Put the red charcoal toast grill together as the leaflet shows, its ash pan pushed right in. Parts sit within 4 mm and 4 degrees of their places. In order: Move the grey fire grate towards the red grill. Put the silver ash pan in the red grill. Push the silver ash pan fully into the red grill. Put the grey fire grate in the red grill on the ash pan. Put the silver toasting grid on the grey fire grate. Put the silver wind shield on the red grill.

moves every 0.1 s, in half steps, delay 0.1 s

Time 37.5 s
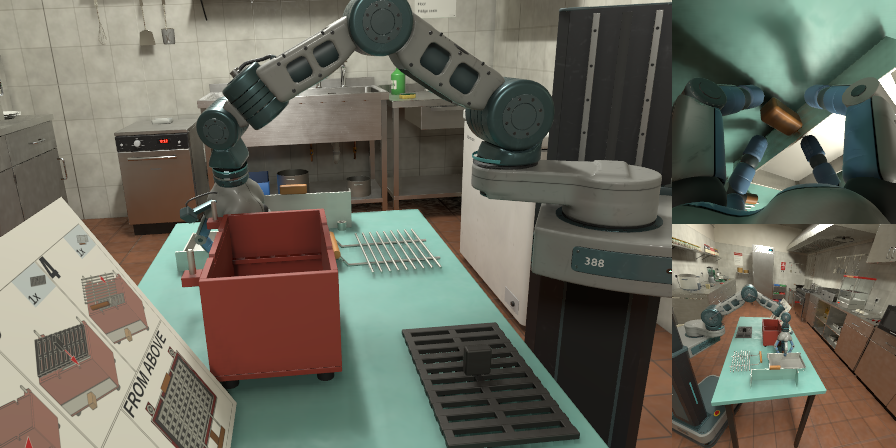C520 R451593484499597524493476597063t500459658i542500657m500541657r459500658e513494470

hold
hold
Rt500507500i493500500m500493500r507500500
Rt500512500i488500500m500488500r512500500
Rt500512500i488500500m500488500r512500500
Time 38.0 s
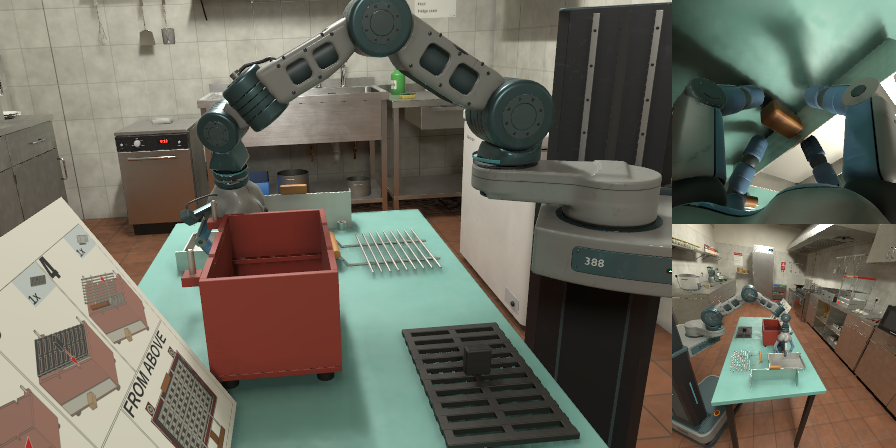C520 R451594484498597524493476597061t500460658i540500657m500540657r460500658e513495470

Rt500512500i488500500m500488500r512500500
Rt500499500i488500500m500501500r512500500
R501502502t500498499i488500500r512500500
Rt500515494i486500493m500479491r514500493
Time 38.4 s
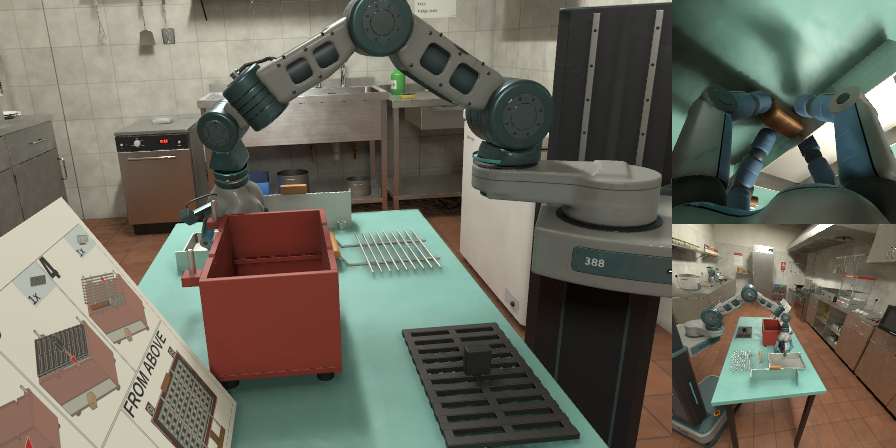C520 R451593484498597524493476597046t500468659i525500658m500533659r475500658e513494470

Rt500527488i475500483m500463482r525500483
Rt500529486i473500479m500461478r528500479
Rm500461478
Rt500528486m500460477
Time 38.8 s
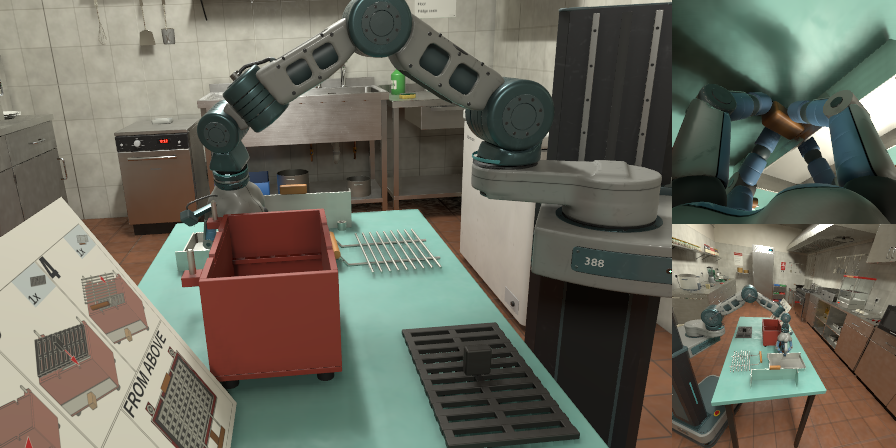C520 R451594484498597524493476597042t500470657i519500655m500531658r482500655e513495470

Rt500529486i473500482r527500481
Ri473500481m500459476r528500480
Rt500530485i472500480m500458475
Ri471500480m500457474r529500479
R499496498t500531484i471500479r530500478
Rm500456473
hold
R502496499
hold
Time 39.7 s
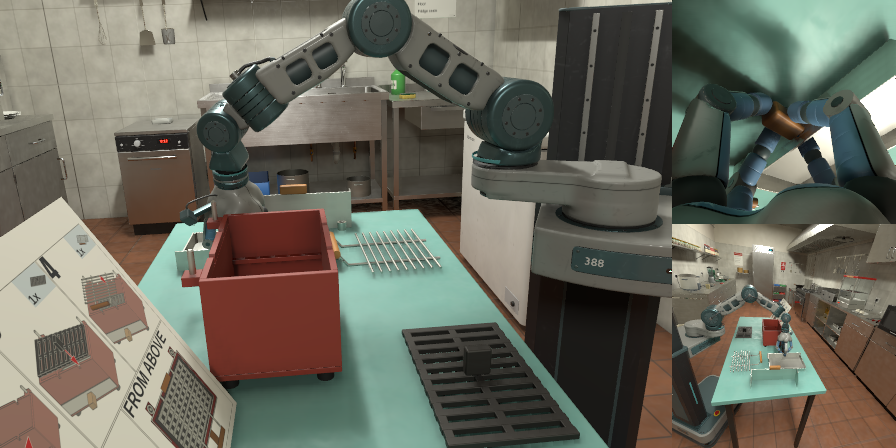C520 R451594484498597524493476597042t500470657i518500655m500531657r482500655e513495470

hold
R500494500
R500486500
R500476500
R502468499
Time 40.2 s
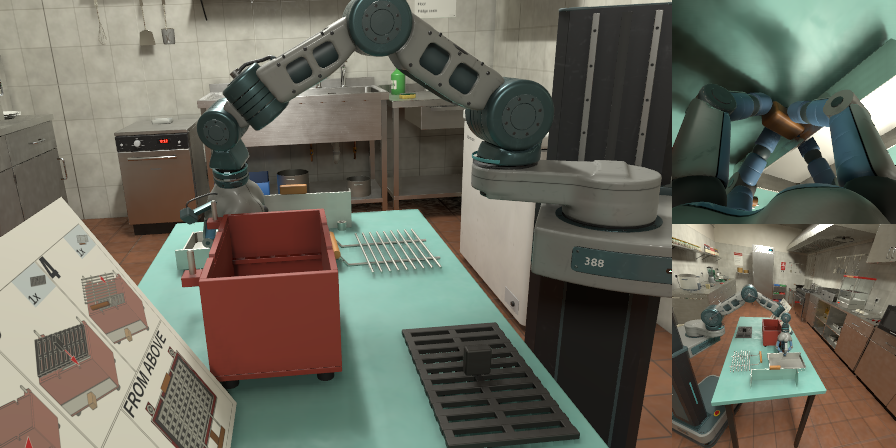C520 R451593484498597523493476597042t500470657i518500655m500531657r482500655e514494470

R502460499e513490500
R500460500
R500470500i471500480m500456472r529500479
hold
